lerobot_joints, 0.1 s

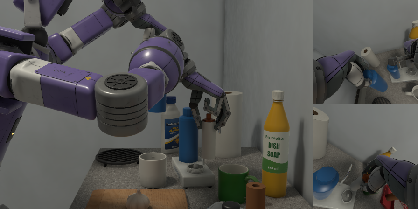R joints 107 35 -65 113 47 -101 71, 554 -96 160, 1 0 -100, 99 -13 1, 25, tips 15 26 124, 25 66 125, 6 66 125, -10 42 56. L joints 155 30 -86 119 91 -108 109, 434 68 311, -1 0 -100, -91 -42 1, 24, tips 16 -26 124, 24 -66 126, 6 -65 125, -10 -43 55. Torso joints 355. Base. Camera 365 -1027 371, 6 98 -17, 100 -6 -1
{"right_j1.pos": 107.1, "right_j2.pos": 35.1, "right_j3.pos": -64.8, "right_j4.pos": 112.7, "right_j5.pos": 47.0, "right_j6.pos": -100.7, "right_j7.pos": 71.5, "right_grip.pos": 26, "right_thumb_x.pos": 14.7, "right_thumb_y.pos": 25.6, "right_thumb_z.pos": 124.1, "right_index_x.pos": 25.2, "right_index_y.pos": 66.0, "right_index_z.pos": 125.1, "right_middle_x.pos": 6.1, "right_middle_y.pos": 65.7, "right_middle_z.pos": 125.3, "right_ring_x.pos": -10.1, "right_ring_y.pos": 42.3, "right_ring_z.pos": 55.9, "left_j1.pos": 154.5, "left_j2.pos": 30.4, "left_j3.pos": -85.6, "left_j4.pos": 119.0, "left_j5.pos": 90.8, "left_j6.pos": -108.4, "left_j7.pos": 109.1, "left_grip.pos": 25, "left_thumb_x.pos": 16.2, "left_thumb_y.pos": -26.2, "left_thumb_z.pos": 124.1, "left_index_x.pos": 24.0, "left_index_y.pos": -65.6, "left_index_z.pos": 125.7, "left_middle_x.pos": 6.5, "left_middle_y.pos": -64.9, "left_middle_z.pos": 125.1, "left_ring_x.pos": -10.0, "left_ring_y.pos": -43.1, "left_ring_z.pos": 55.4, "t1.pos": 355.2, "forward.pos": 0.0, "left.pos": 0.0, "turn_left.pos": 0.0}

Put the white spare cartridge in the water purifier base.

{"right_j1.pos": 105.6, "right_j2.pos": 36.4, "right_j3.pos": -64.3, "right_j4.pos": 118.1, "right_j5.pos": 48.1, "right_j6.pos": -101.3, "right_j7.pos": 71.8, "right_grip.pos": 11, "right_thumb_x.pos": 19.7, "right_thumb_y.pos": 66.8, "right_thumb_z.pos": 105.0, "right_index_x.pos": 21.0, "right_index_y.pos": 45.3, "right_index_z.pos": 117.3, "right_middle_x.pos": 5.0, "right_middle_y.pos": 44.1, "right_middle_z.pos": 115.9, "right_ring_x.pos": -10.1, "right_ring_y.pos": 42.4, "right_ring_z.pos": 55.8, "left_j1.pos": 154.6, "left_j2.pos": 30.4, "left_j3.pos": -85.5, "left_j4.pos": 118.9, "left_j5.pos": 90.8, "left_j6.pos": -108.5, "left_j7.pos": 109.1, "left_grip.pos": 10, "left_thumb_x.pos": 19.4, "left_thumb_y.pos": -48.3, "left_thumb_z.pos": 117.1, "left_index_x.pos": 21.8, "left_index_y.pos": -50.9, "left_index_z.pos": 120.9, "left_middle_x.pos": 6.3, "left_middle_y.pos": -57.3, "left_middle_z.pos": 122.1, "left_ring_x.pos": -10.0, "left_ring_y.pos": -42.3, "left_ring_z.pos": 56.2, "t1.pos": 355.2, "forward.pos": 0.0, "left.pos": 0.0, "turn_left.pos": 0.0}
